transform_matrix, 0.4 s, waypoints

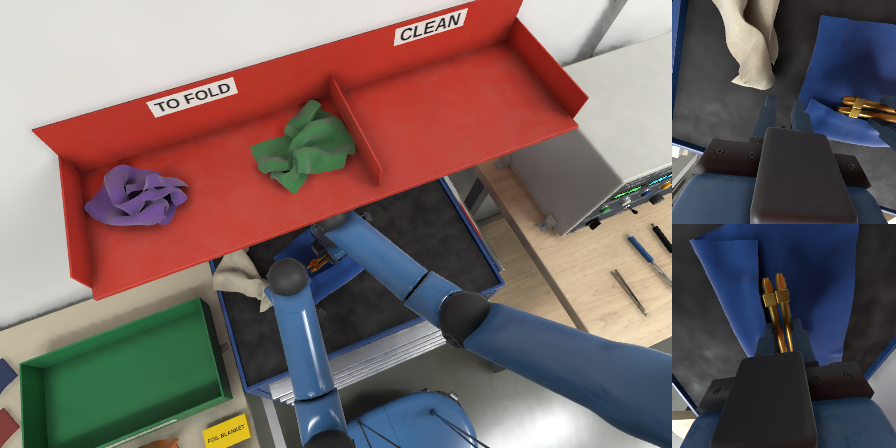R 607 48 45, 6 2 -100, 96 27 6, 24. L 549 180 47, 19 6 -98, 29 -96 0, 24. Base. Camera 238 157 991, 42 -14 -90, -37 -93 -2
right matrix: -0.274 0.960 0.057 0.607 0.962 0.273 0.020 0.048 0.004 0.061 -0.998 0.045; gripper: 0.024
left matrix: 0.937 0.289 0.194 0.549 0.283 -0.957 0.061 0.180 0.203 -0.002 -0.979 0.047; gripper: 0.024
base: 0.000 0.000 0.000

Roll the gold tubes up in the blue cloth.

right matrix: -0.273 0.962 0.027 0.575 0.962 0.273 0.011 0.040 0.003 0.029 -1.000 0.047; gripper: 0.000
left matrix: 0.937 0.289 0.195 0.549 0.283 -0.957 0.061 0.180 0.204 -0.002 -0.979 0.047
